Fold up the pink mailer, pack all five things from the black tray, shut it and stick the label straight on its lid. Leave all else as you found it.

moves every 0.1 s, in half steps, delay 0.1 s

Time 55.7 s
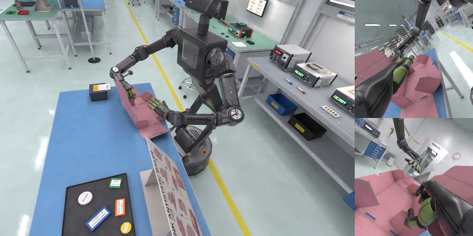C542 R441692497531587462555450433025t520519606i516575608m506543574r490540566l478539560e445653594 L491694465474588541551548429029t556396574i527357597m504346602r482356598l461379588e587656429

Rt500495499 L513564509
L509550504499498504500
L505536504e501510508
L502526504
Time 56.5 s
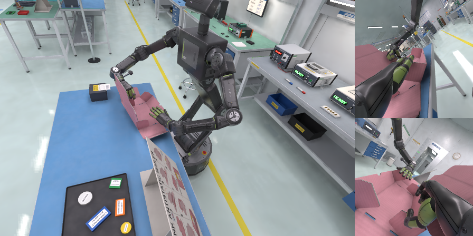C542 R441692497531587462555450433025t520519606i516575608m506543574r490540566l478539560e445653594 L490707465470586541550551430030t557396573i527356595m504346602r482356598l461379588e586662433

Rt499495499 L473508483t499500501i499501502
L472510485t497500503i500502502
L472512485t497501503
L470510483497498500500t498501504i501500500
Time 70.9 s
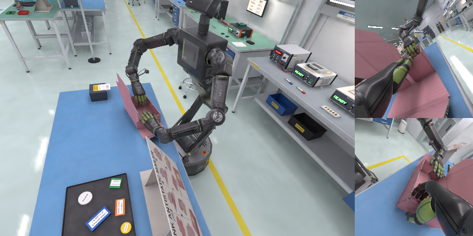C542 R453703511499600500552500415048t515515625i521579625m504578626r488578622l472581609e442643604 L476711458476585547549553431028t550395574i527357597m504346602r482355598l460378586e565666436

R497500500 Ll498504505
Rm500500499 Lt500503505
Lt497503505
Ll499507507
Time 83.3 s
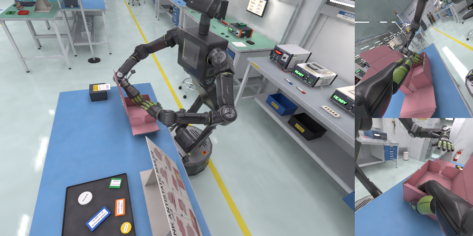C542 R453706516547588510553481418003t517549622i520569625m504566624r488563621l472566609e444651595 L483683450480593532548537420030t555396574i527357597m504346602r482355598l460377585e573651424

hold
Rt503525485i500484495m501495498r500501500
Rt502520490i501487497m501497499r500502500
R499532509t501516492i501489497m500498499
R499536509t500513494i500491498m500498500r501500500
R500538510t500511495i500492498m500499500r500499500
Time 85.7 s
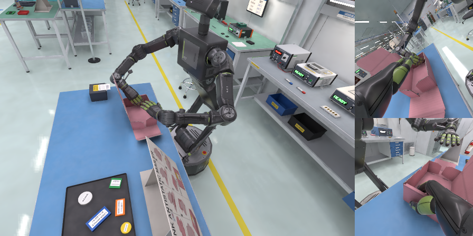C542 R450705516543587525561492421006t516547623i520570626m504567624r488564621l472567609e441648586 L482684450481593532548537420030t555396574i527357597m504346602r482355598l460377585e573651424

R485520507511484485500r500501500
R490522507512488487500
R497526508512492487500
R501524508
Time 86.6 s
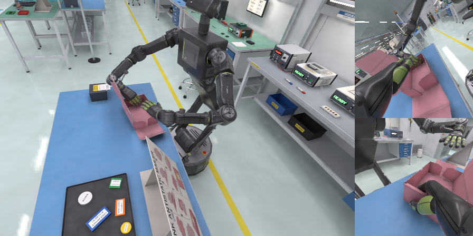C542 R446706516540587528570490430006t516548623i520570626m504567624r488565621l473567609e441647579 L482683451481593532548537420030t555396574i527357597m504346602r482355598l460377585e573651424

R501510516515494486500 L494500518500496500500
R500510524514492488500 L496498522500496500500
R499512532513492489500 L498498523500496500500
R498512533511492491500 L499498522
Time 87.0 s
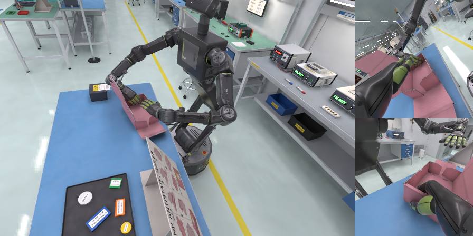C542 R445705518540586532573491432006t515547623i520569626m504567624r488565621l472567609e441647578 L481684454480593531550537422030t555396574i527357597m504346602r482355598l460377585e574651424

R498514530510494490500t502508497i501496498r500499500 L499498519500498500500
R500518527510496490500t503509497i500496499l501500500 L498496516500498500500
R504526522t502508497
R506532519
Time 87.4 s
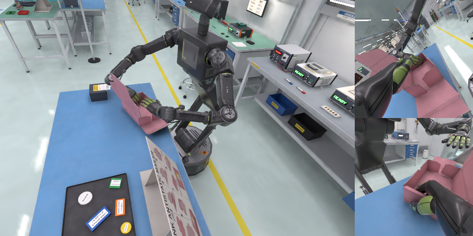C542 R444705521539586534577491437006t514547623i521569625m504567624r488564621l471567609e441646578 L481683457479593531551537423030t555396574i527357597m504346602r482355598l460377585e575651425

R506534519
hold
Rl501500500
R508530520
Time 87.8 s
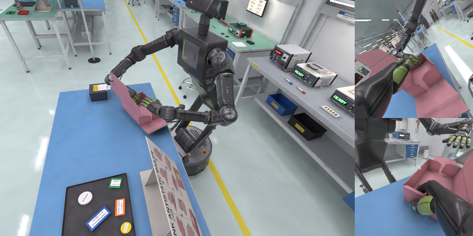C542 R444706521538586533577490437006t515548623i520570625m504567624r488564621l471567609e441647578 L482683457479593531551537423030t555396574i527357597m504346602r482355598l460377585e575651425

hold
hold
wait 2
L499498504
L501498506
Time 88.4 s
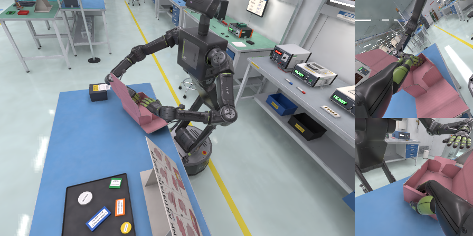C542 R444706521538586533577490437006t516548623i520570625m504567624r488564621l471566609e441647578 L481683458479593531551538423030t555396574i527357597m504346602r482355598l460377585e575651425

hold
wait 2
Lt508505503i499503504m500501502
Lt522527517i498511512m500510509r501504504l501501501
Lt518557535i496526521m500527518r503514513l503505505
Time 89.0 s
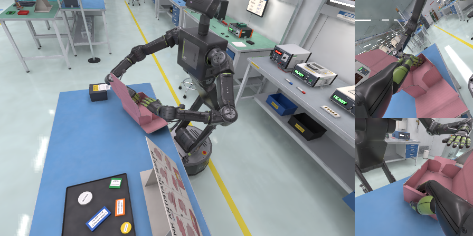C542 R444706521538586533577490437006t516548623i520570625m504567624r488564621l471566609e441647578 L482683458479593531551537423031t559399576i526358599m504347603r482356598l460377585e575651425

Lt489582545i496527520m500534519r504525518l506507508
Lt443591534i496525515m500531513r504529518l509513513
Lt447562517i498515508m500519507r503518509l509515513
Lt461534501m500513502r502514505l505510508
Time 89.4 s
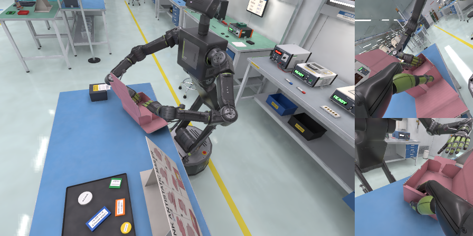C542 R444706521538586533577490437006t516548623i520570625m504567624r488564621l471566609e441647578 L482683458479593531551537423089t542490626i521389622m504385624r486384618l468387596e575651425

L498498503t486513497
L499498502t493499499i500503501m500507499r500508502l501503502
R509526519 L515498489502498501500t496487501i500512501m500512500r500514501l502509505
R509520519517502493500 L535496471502494501500t498486500m500512500r500513500
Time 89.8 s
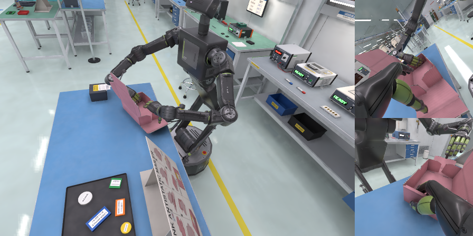C542 R444706521538586533577490437006t516548623i520570625m504567624r488564621l471566609e441647578 L482683458479593531551538423096t516508624i521397625m504396625r488395621l471396603e577651425

R508516516519502494500 L552496456502492501500t499488500i500510499m500513500r500512500l501509504
R508514516519504494500 L562496448503492502500t500490500i500508499m500512500r500512500l500510503
R508514516516504494500 L558508453503492502500t500489500i500511500m500512500r500513500l500510502
R506514516516502494500 L547526462502494501500t500495500i500511500m500511500r500511500l500509501
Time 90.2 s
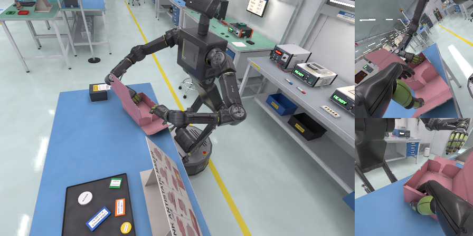C542 R444705521536586537577495436006t515547623i520569625m504567624r488564621l471566609e441646578 L493683447476591532555540427065t515492625i521412625m504413625r488412622l472410608e590646424

R506514516 L528540478t500497500i500505500m500505500r500505500l500507500e521496505
L510548493t500497500i500504500m500504500r500503500
R507516515510504493500 L500550503t500495500m500501500l500502500
L496550509t500499500m500501500
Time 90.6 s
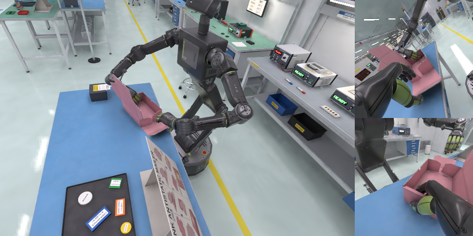C542 R444705521535585539577498436006t514547623i520569625m504567624r488564621l471566609e441645577 L498690443475591532556541428052t515487625i521420625m504420625r488420622l472419609e593646425

L495544511t500495500i500504500m500502500
L493540513t500501500i501500500m500501500
L488534516i500499500
L482528522t500502500m500499500
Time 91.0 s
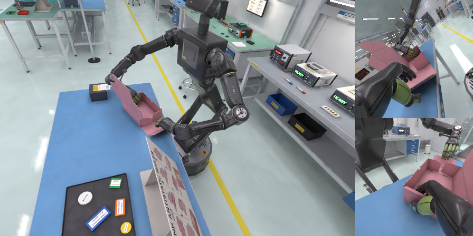C542 R444705521535585540577498436006t514547623i520569625m504567624r488564621l471566609e441645577 L497702445475591533556541428046t515483625i521423625m504422625r488421621l472419609e590653428

L479516526
L477506532
L475500534
L475498534
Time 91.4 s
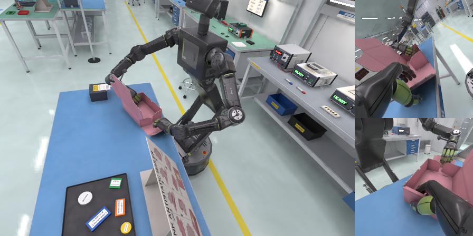C542 R444705521535585540577498436006t514547623i520569625m504567624r488564621l471566609e441645577 L492705451475591532556541428048t515485625i521422625m504421625r488421621l472419609e586657430

L478488531497498498500
L481478526494498495500e488488489
L485468521490500493500
L487464518487500491500
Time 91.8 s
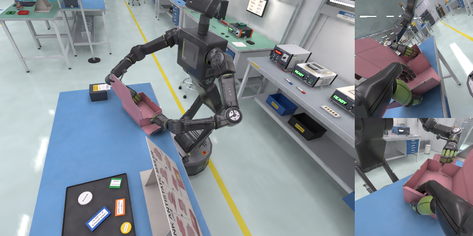C542 R444705521535585540577498436006t514547623i520569625m504567624r488564621l471566609e441645577 L488702456477593529558537427050t515487625i521422625m504421625r488421621l472419609e583655428

L483462520484500488500t500497500
L481464523484500488500
L479464529483500486500t500495499
L478468531483500486500t499497499r500501500l500501500
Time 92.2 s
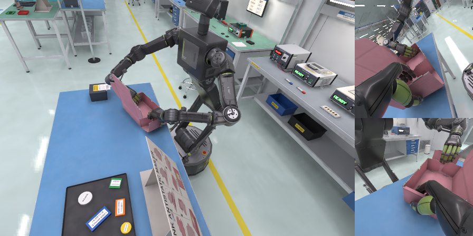C542 R444705521535585539577498436006t514547623i520569625m504567624r488564621l471566609e441645578 L485695460485597518560523424051t515488625i521422625m504421625r488421621l472419609e577651425

L475472531482500487500t500494500i500503500m500501500r500506500l500506500
L475474534484500488500t500497500i501500500m499500500r500499500l500500501
L473478537490500490500t500496500i500499500m499500500r500498500l500498500
L473480537493500493500m500499500l500497500
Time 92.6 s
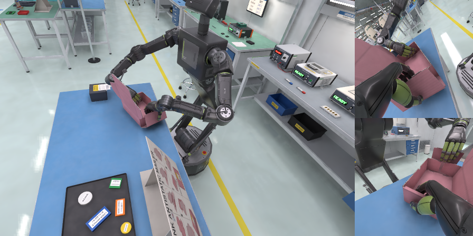C542 R444705521535585539577498436006t514547623i520569625m504567624r488564621l471566609e441645578 L480690466495600506562508422050t515487624i521423625m504422625r488423622l472421610e566650424

L486470519498500499500t500495500m501500500
L503454500505500506500
L516438484510500510500t500495500
L522428476515500511500
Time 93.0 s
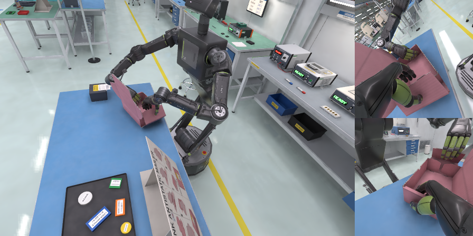C542 R444705521535585539577498436006t514547623i520569625m504567624r488564621l471566609e441645578 L479682468494600506562508422048t515484625i521421625m504421625r488421621l472419609e566647423

L536442464518500513500
L550468455518500516500t500501500
L562490448517500514500t500502500
L566502446518502513500t500503500
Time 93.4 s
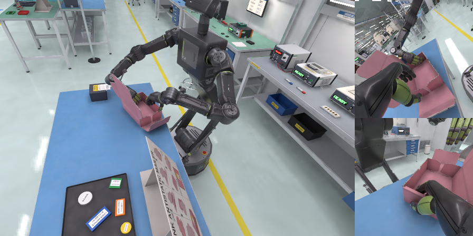C542 R444705521535585539577498436006t514547623i520569625m504567624r488564621l471566609e441645578 L487672460484597519560525424046t515482624i521421625m504422625r488421621l472419609e582643421

L557506452515502511500e574472504
L545504461511500508500
L525502479506500505500
hold
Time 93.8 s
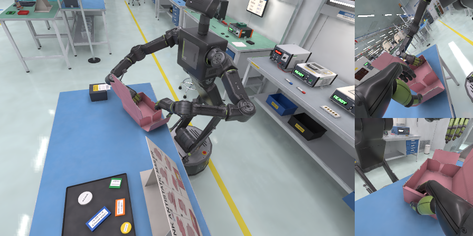C542 R444705521535585539577498436006t514547623i520569625m504567624r488564621l471566609e441646578 L498673450477593529558537427048t515485624i521421625m504422625r488421621l472419609e595638422

hold
L499498504500500500500
L500498503
hold
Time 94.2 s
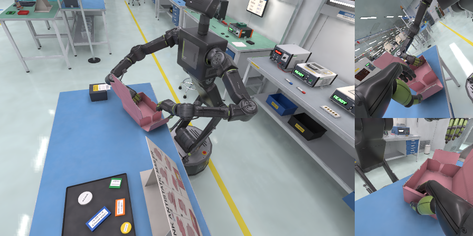C542 R444705521535585539577498436006t514547623i520569625m504567624r488564621l471566609e441646578 L499673450476593530557538427048t515485624i521421625m504422625r488421621l472419609e595638422

hold
hold
L521506488503500502500
L541516473506498505500
L552532466510498507500
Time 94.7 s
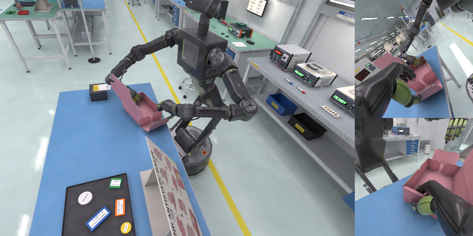C542 R444705521535585539577498436006t514547623i520569625m504567624r488564621l471566609e441646578 L502674448475592531557540428048t515485624i521421625m504422625r488421621l472419609e600635423

L549546466509498509500
L530562479507500507500
L510570497506500505500
L491564516506500505500
